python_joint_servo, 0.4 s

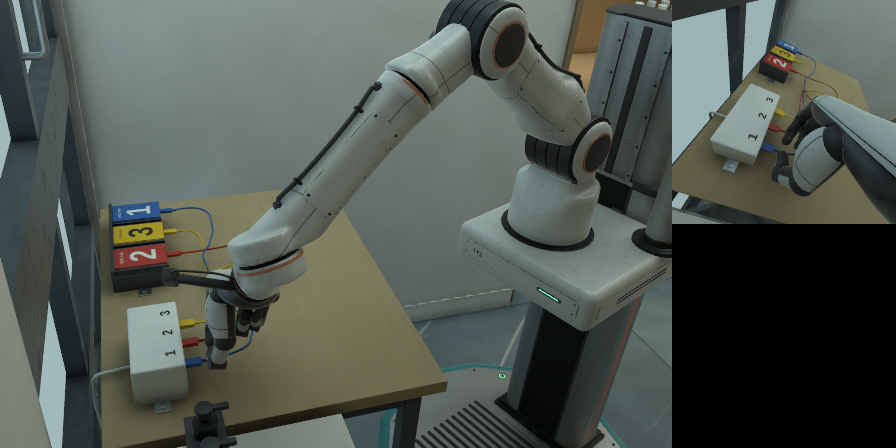R joints 0 45 84 -60 74 122, 703 -141 52, 23 -3 -97, -45 -89 -8, 3, tips 25 49 155, 26 85 157, 9 61 104, -14 57 92, -31 56 83. Torso joints 526. Base. Camera 1055 572 773, -55 -66 -52, -78 62 4
arm.servo_j([0.008, 0.785, 1.462, -1.040, 1.292, 2.133])
arm.gripper.move(0.003)
arm.move_thumb(0.025, 0.049, 0.155)
arm.move_index(0.026, 0.085, 0.157)
arm.move_middle(0.009, 0.061, 0.104)
arm.move_ring(-0.014, 0.057, 0.092)
arm.move_little(-0.031, 0.056, 0.083)
torso.move(0.526)
base.move(0.000, 0.000, 0.000)

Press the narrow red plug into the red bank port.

arm.servo_j([-0.071, 0.573, 1.687, -1.126, 1.336, 2.277])
arm.move_thumb(0.025, 0.048, 0.155)
arm.move_index(0.025, 0.085, 0.157)
arm.move_middle(0.009, 0.062, 0.106)
arm.move_ring(-0.014, 0.058, 0.094)
arm.move_little(-0.030, 0.056, 0.084)
